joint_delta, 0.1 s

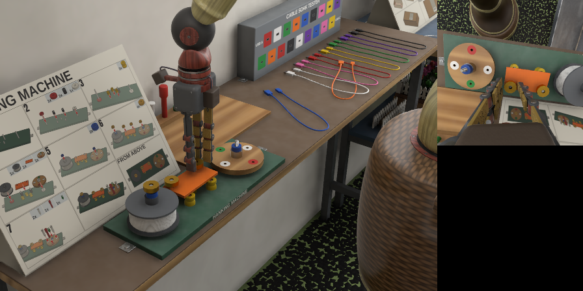R joints -25 12 37 96 0 34 -163, 496 222 70, -1 0 -100, -14 99 0, 36. Torso joints 257. Base. Camera -178 1136 761, 48 -71 -51, -83 -56 0

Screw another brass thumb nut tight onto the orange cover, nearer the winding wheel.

R499501499499499502501464 B500500500
